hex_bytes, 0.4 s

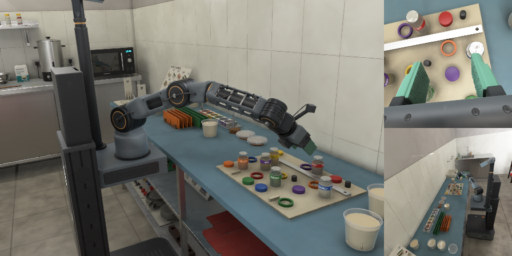R 360 408 1054, 64 72 29, 42 0 -91, 62. Base. Camera 1390, -1 30 95, 100 4 0

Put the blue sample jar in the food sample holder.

86A92E94E5888D1A77572800800800
